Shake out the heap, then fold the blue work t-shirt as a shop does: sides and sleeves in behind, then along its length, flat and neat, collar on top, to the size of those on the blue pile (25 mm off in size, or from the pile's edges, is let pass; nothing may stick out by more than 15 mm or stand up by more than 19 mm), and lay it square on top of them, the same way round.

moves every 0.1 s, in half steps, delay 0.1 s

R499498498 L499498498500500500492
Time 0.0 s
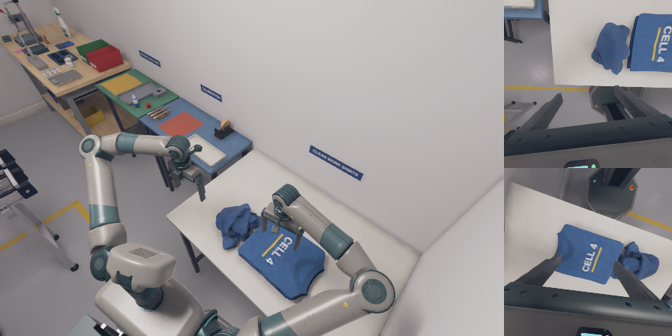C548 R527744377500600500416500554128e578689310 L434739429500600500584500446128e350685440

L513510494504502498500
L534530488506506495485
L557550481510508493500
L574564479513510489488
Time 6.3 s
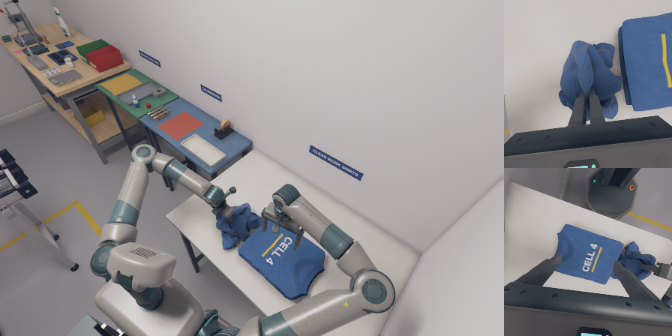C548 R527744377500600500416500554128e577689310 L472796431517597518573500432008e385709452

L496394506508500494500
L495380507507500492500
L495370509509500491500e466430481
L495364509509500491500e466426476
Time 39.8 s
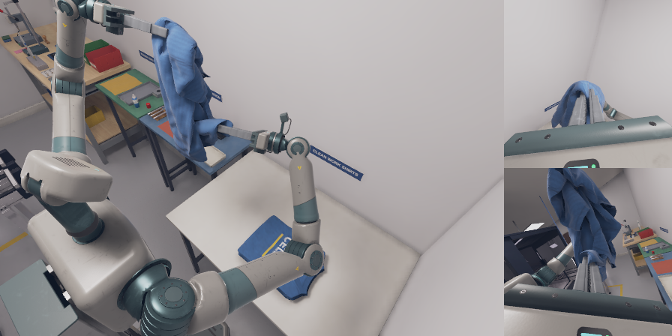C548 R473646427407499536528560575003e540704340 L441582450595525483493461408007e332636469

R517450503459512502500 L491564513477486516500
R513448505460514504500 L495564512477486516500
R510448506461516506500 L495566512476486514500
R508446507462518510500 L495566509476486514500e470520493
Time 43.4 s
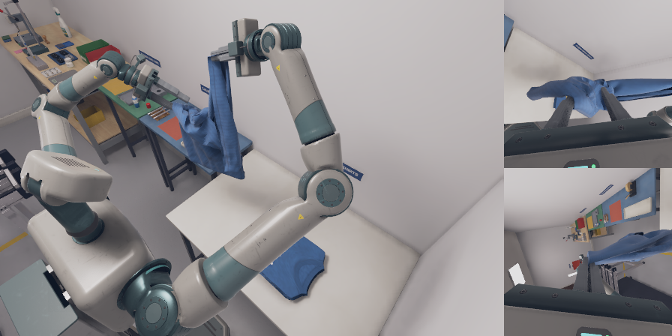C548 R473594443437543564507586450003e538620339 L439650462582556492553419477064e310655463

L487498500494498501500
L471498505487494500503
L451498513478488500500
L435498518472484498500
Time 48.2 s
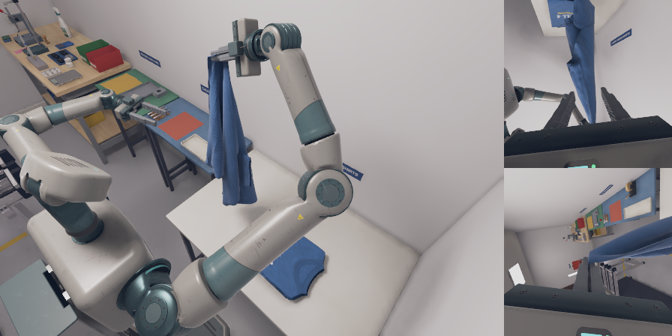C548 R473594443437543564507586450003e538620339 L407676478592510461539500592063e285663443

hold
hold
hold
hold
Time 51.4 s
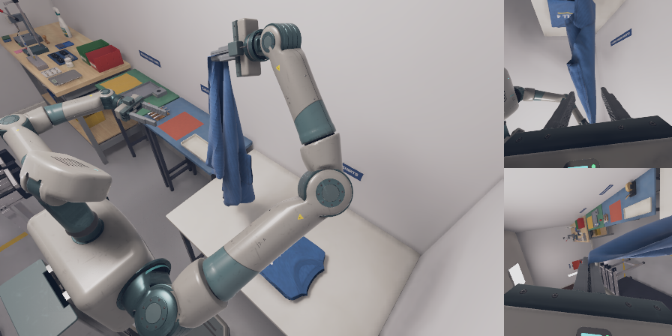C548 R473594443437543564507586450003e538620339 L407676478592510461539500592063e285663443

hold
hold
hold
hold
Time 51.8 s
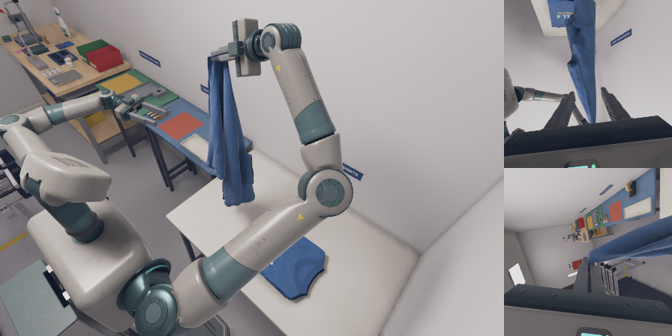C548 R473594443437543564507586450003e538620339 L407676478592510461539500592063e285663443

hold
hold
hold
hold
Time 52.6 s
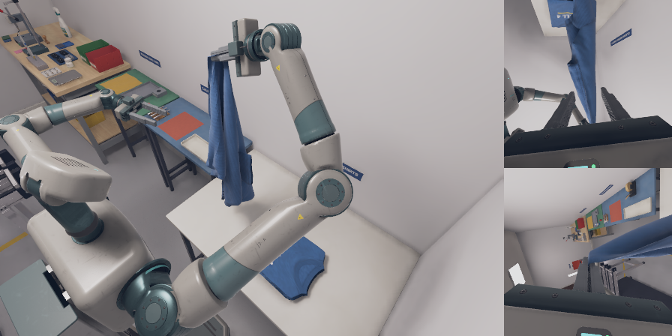C548 R473594443437543564507586450003e538620339 L407676478592510461539500592063e285663443

hold
hold
hold
hold
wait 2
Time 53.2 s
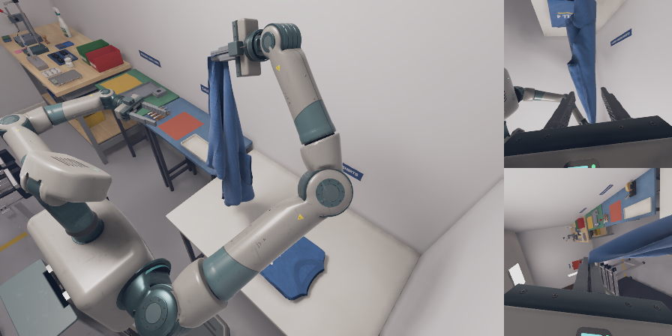C548 R473594443437543564507586450003e538620339 L407676478592510461539500592063e285663443

hold
hold
hold
hold
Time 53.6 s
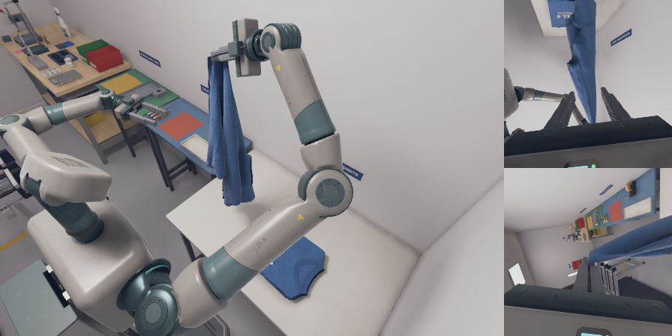C548 R473594443437543564507586450003e538620339 L407676478592510461539500592063e285663443

hold
hold
hold
hold
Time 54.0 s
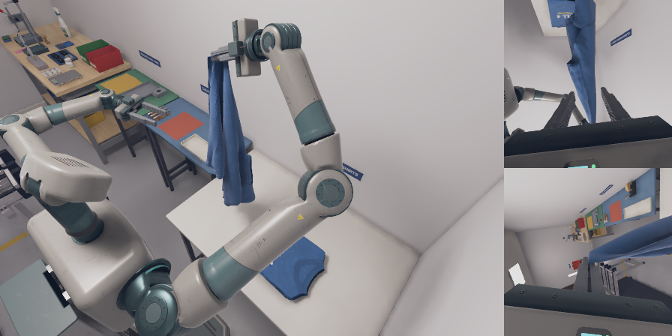C548 R473594443437543564507586450003e538620339 L407676478592510461539500592063e285663443

hold
R497498490500494500500 L506502486500504500500
R494498483500488500500 L515508477500510500497
R492500475500480500500 L526514463500516500500
R490500469500474500500 L535520454500520500500
R489502468500470500500 L539522448499522498500
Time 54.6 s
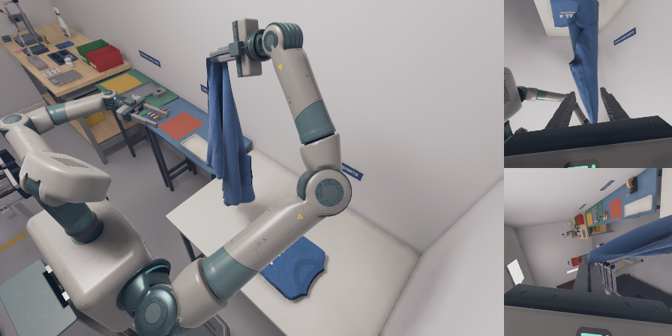C548 R472594442433543561510586450003e538621340 L409677475590509457543500590060e287664445

R485502465500468500500 L542524446499524498496
R486502462500468500500 L540524445499524498500
R485500461500468500500 L540526445499524498500
R485500461500468500500e487508524 L540524445499524498500e552512542
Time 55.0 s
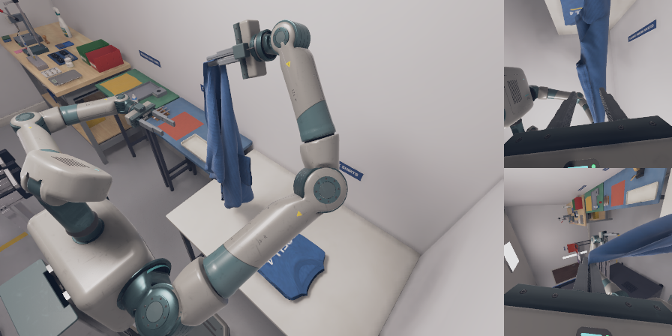C548 R470595437423543548519586453003e537624344 L416682467583508445555500583056e293666451

R488500461500468500500e480510537 L542524444500524500496
R488500461500468500500 L540522445500524500500
R489502463499468498500 L540524445500524500500
R489502463500468500500 L541526447499524498500
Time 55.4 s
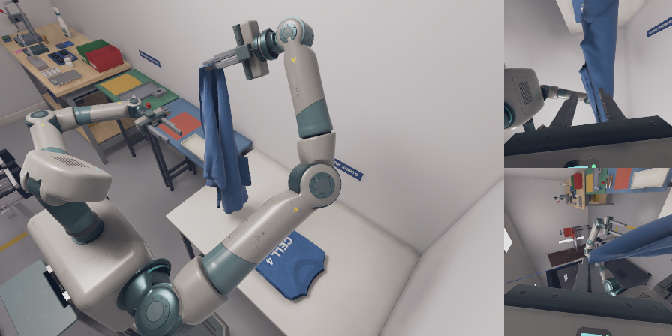C548 R468595431416543532527586457003e535626349 L423686458574508433567500574052e301669458

R488502461500468500500 L541526447499524498495
R490500461500468500500 L541526447499524498500e568516538
R490500461500468500500 L541524447499524498500
R490502462500470500500 L539522448499524498500
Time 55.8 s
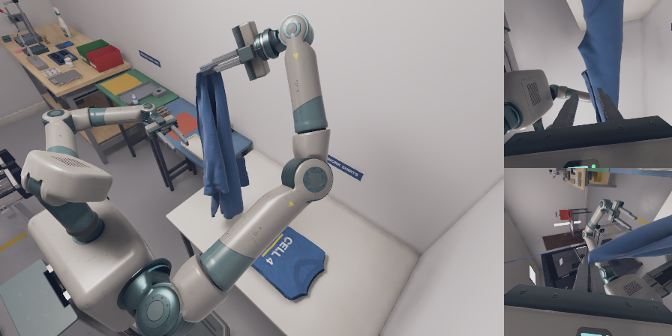C548 R466596425411543516535586463003e531626354 L430691449564506423577500564047e311672464

R490502462500470500500 L537524448500522500497
R492502466500474500500 L532520456500520500500
R493500472502478499500 L524516464500514500500
L514508478500510500500
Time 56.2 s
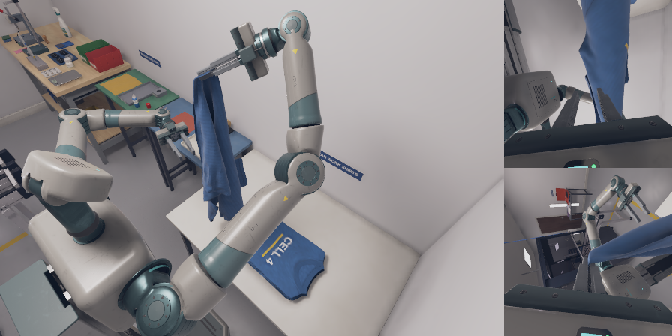C548 R465596420410543500541586469003e527626358 L437696441553505415585500553044e322675469

R497498488 L506502486
R498498492500498500500
hold
hold
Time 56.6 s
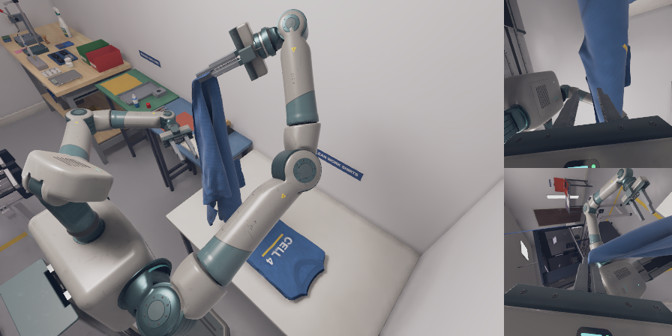C548 R464596418410543495543586472003e526626360 L439697439549505413587500549044e326676471

hold
hold
hold
R499498494 L499498498
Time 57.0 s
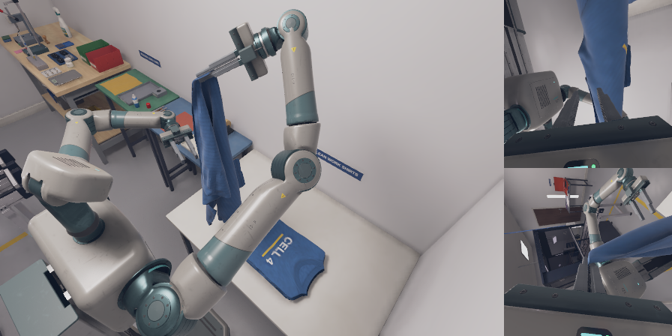C548 R464596418410543495543586472003e526626360 L439697439549505413587500549044e326676471

hold
hold
hold
hold
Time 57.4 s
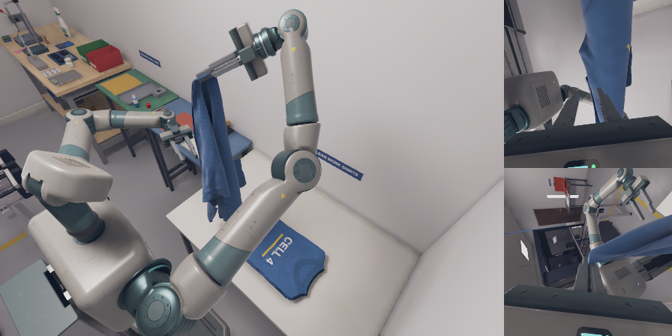C548 R464596418410543495543586472003e526626360 L439697439549505413587500549044e326676471

hold
hold
hold
hold
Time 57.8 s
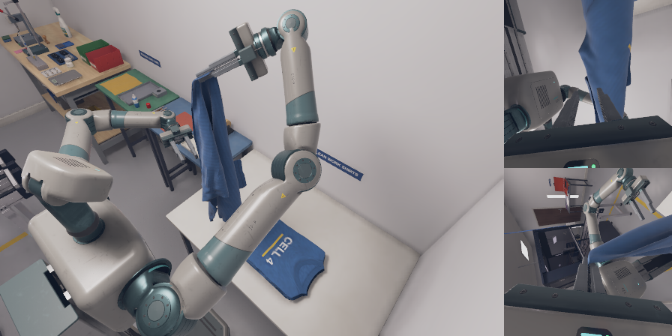C548 R464596418410543495543586472003e526626360 L439697439549505413587500549044e326676471

hold
hold
hold
hold
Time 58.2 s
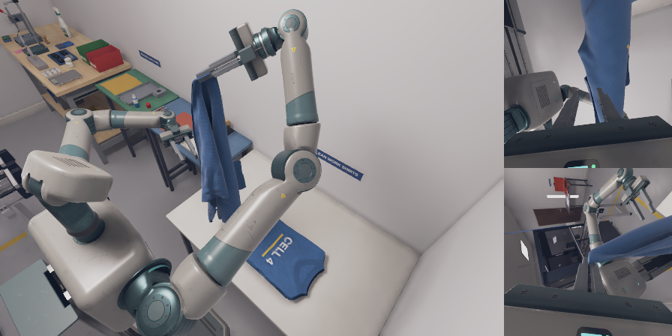C548 R464596418410543495543586472003e526626360 L439697439549505413587500549044e326676471

hold
hold
hold
hold
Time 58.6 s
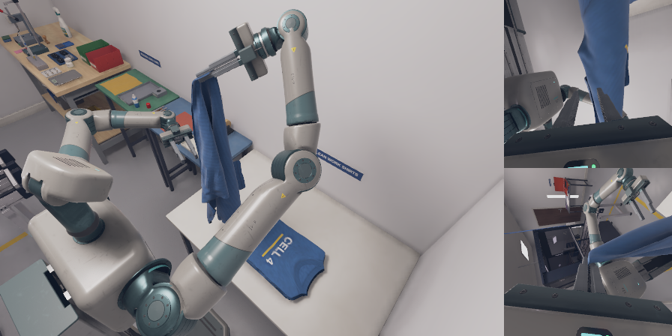C548 R464596418410543495543586472003e526626360 L439697439549505413587500549044e326676471

hold
hold
hold
hold
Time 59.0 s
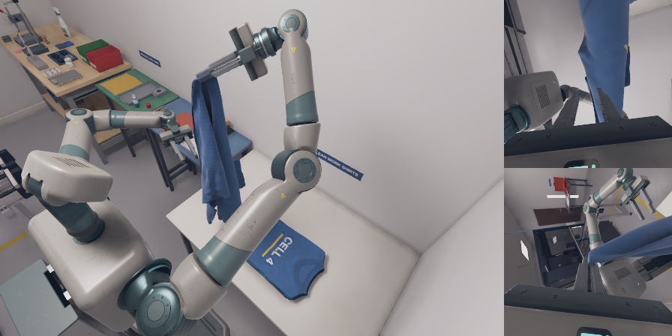C548 R464596418410543495543586472003e526626360 L439697439549505413587500549044e326676471

hold
hold
hold
hold
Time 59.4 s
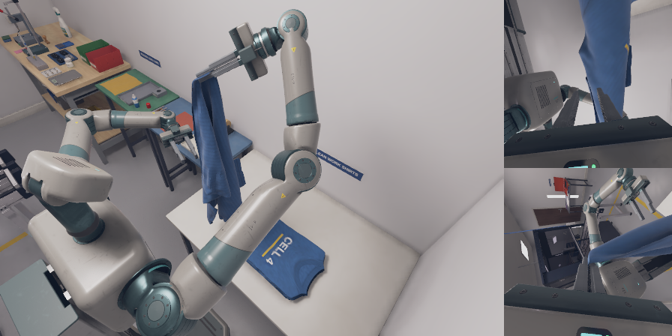C548 R464596418410543495543586472003e526626360 L439697439549505413587500549044e326676471

hold
hold
hold
hold
hold
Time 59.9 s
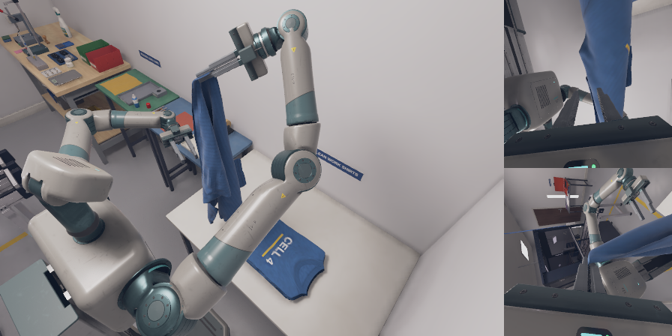C548 R464596418410543495543586472003e526626360 L439697439549505413587500549044e326676471

hold
hold
hold
hold
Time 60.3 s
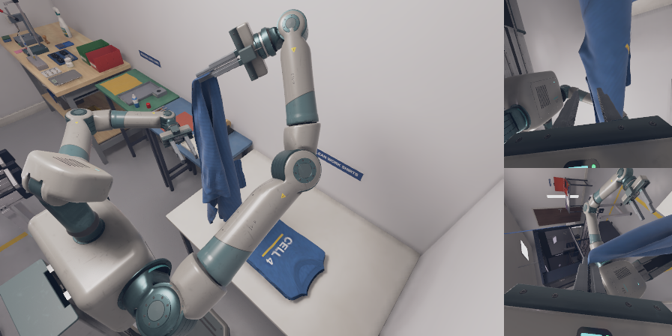C548 R464596418410543495543586472003e526626360 L439697439549505413587500549044e326676471

hold
hold
hold
hold
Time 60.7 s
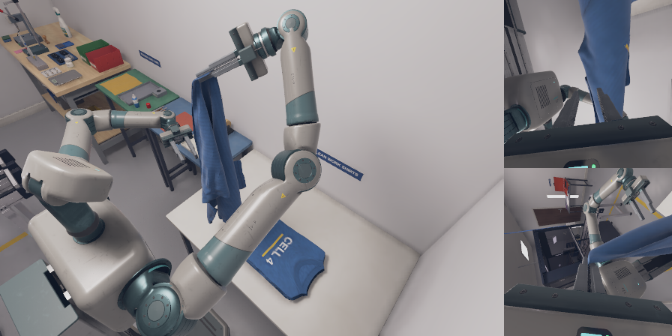C548 R464596418410543495543586472003e526626360 L439697439549505413587500549044e326676471

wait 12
L508500476499496498500
L516502455499492498497
L524504435496488497500
L528502426496486497500
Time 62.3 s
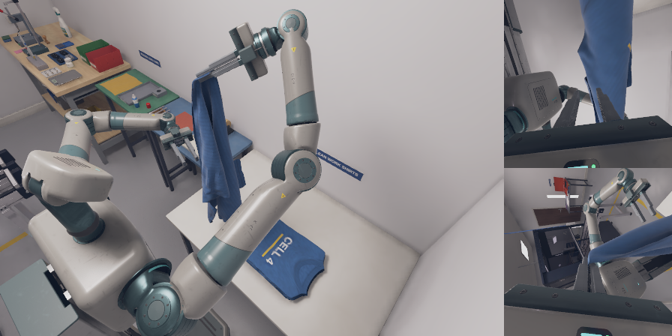C548 R464596418410543495543586472003e526626360 L440697435551504414586499552041e325677470

L530502421496486497500e496508497
L528502422496486497497
L527504427496486497500
L524504435497488499500
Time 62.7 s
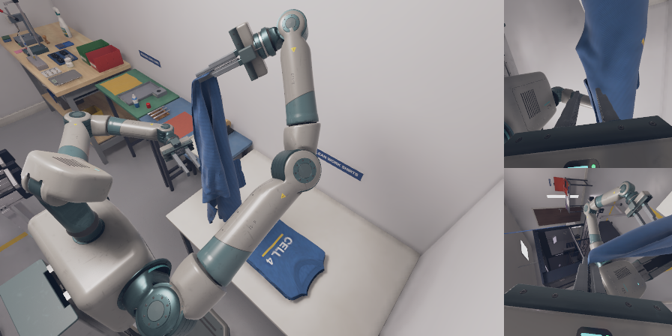C548 R464596418410543495543586472003e526626360 L446698422558501419581499558038e323678469

L516502456
hold
L503498492
hold
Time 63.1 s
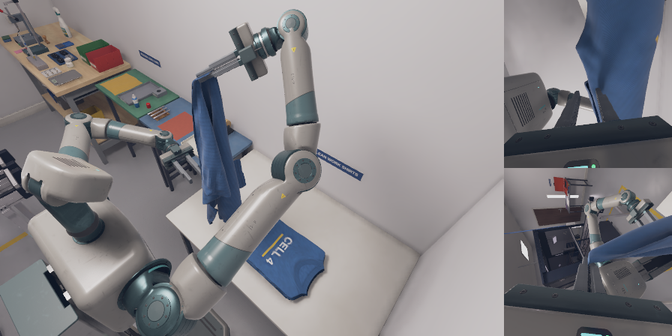C548 R464596418410543495543586472003e526626360 L448699416562500421579500562038e323680469

hold
hold
hold
hold
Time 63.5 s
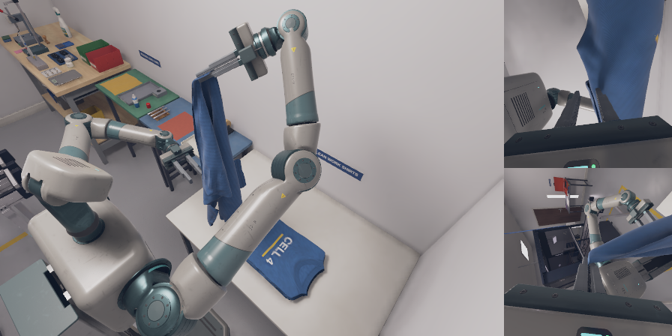C548 R464596418410543495543586472003e526626360 L448699416562500421579500562038e323680469

L498498492500498500500
L496498487500496500500
L494498483500492500500
L495498480500492500500
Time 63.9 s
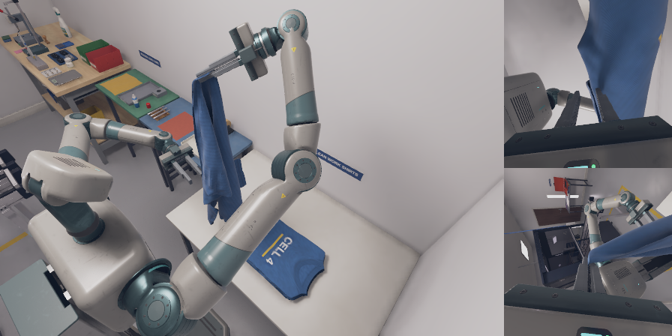C548 R464596418410543495543586472003e526626360 L448699415563500422578500563038e323680469

L497498479500494500500
L501498479
L506498479500498500500
L509500478
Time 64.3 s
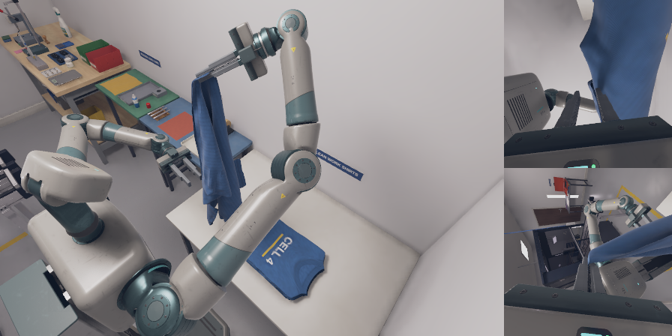C548 R464596418410543495543586472003e526626360 L448699412565500424576500565038e320680468

L513500476
L515500472
L520500472
L524500472
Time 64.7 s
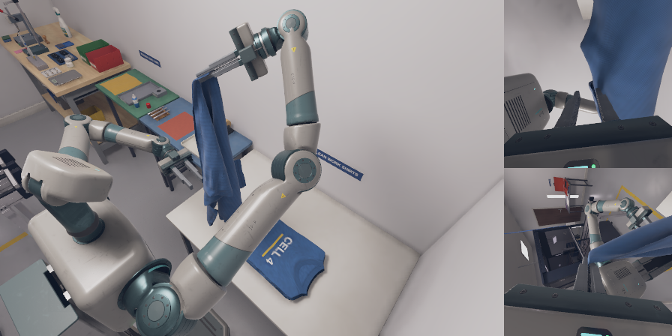C548 R464596418410543495543586472003e526626360 L450699408566500425575500566038e322681468

L524500477e532506511
L523500478e529506510
Le521500507
L506498490
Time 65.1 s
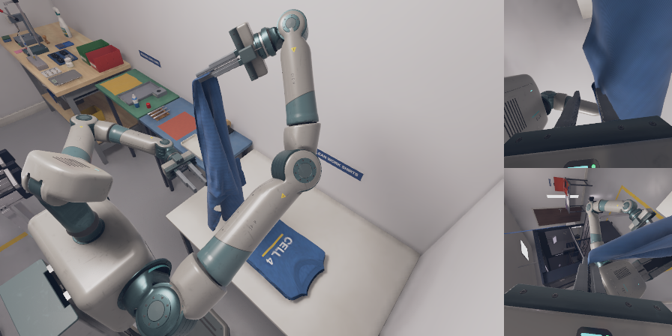C548 R464596418410543495543586472003e526626360 L454699405566500425575500566038e327683470

hold
hold
hold
hold
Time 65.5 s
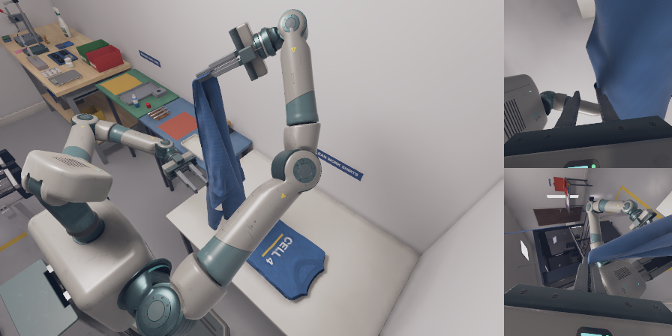C548 R464596418410543495543586472003e526626360 L454699405566500425575500566038e328683470

hold
hold
hold
L507498492
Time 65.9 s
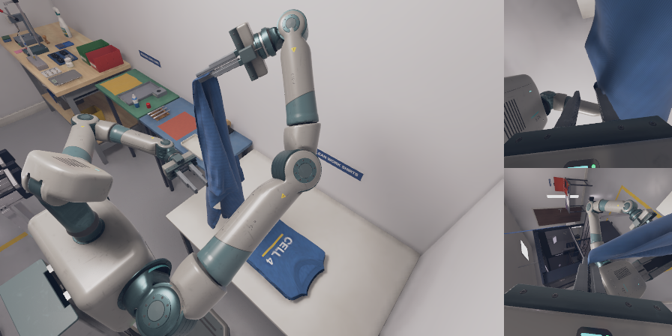C548 R464596418410543495543586472003e526626360 L454699405566500425575500566038e328683470

L541498471500492500500
L574498451500486500500
L568498453500486500500
L541498471
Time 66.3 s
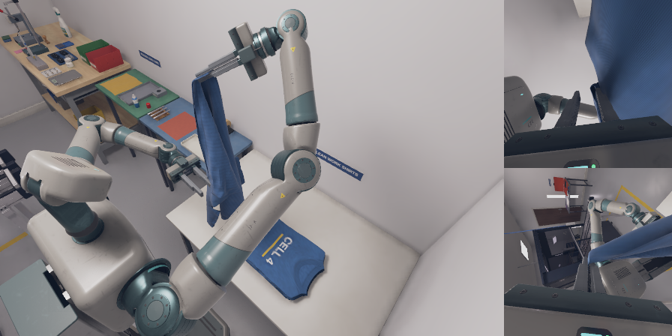C548 R464596418410543495543586472003e526626360 L462699400569500428572500569038e333685472

hold
L500498496
hold
hold
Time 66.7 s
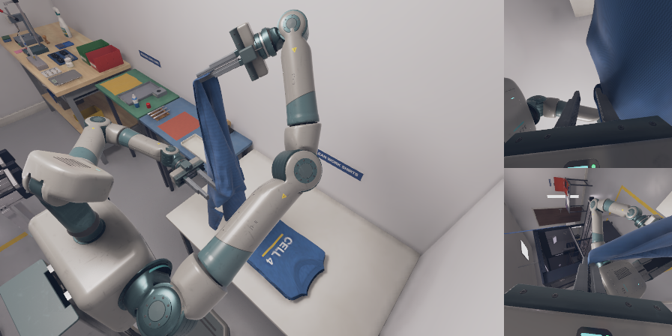C548 R464596418410543495543586472003e526626360 L465699398571500430570500571038e338687472

hold
hold
hold
hold
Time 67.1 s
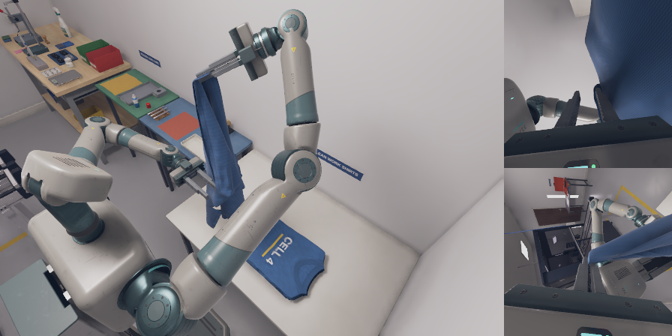C548 R464596418410543495543586472003e526626360 L465699398571500430570500571038e338687472

hold
hold
hold
hold
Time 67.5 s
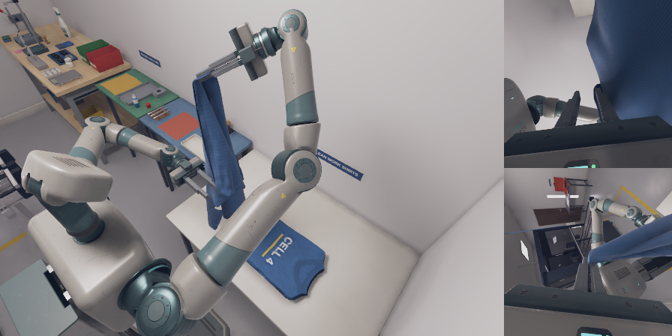C548 R464596418410543495543586472003e526626360 L465699398571500430570500571038e338687472

hold
hold
hold
hold
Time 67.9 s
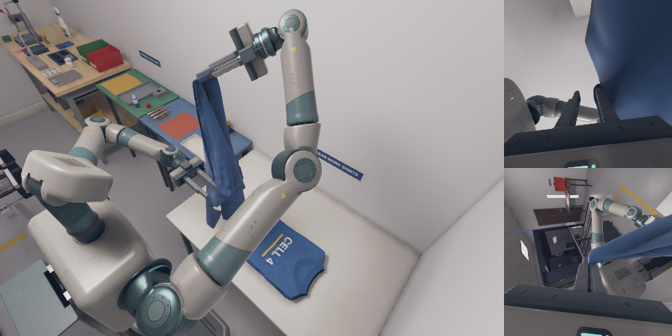C548 R464596418410543495543586472003e526626360 L465699398571500430570500571038e338687472

hold
hold
hold
hold
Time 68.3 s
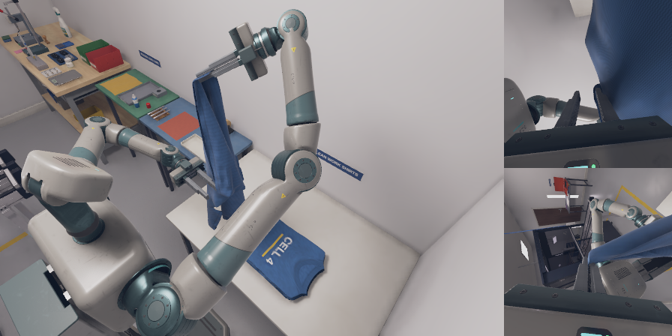C548 R464596418410543495543586472003e526626360 L465699398571500430570500571038e338687472

hold
hold
hold
hold
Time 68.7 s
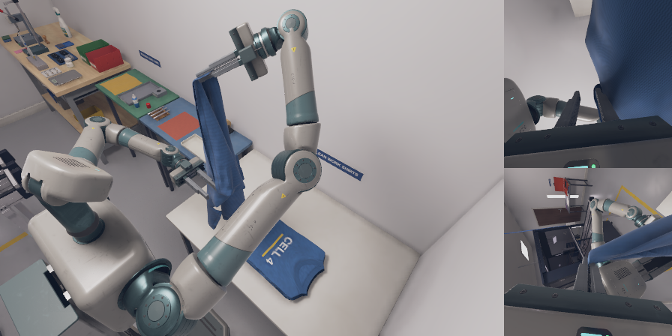C548 R464596418410543495543586472003e526626360 L465699398571500430570500571038e338687472

hold
hold
hold
hold
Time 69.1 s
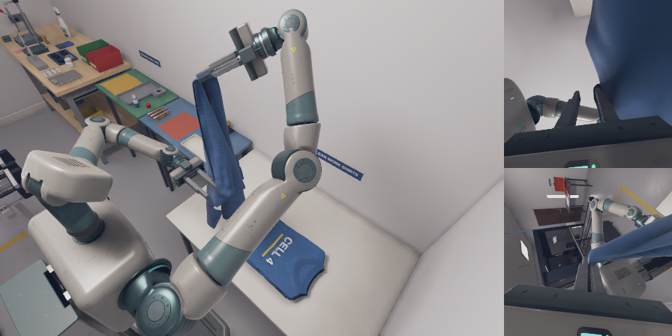C548 R464596418410543495543586472003e526626360 L465699398571500430570500571038e338687472

hold
hold
hold
hold
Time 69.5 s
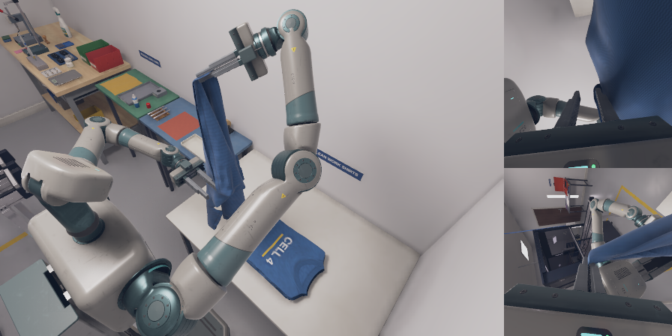C548 R464596418410543495543586472003e526626360 L465699398571500430570500571038e338687472

hold
hold
hold
hold
hold
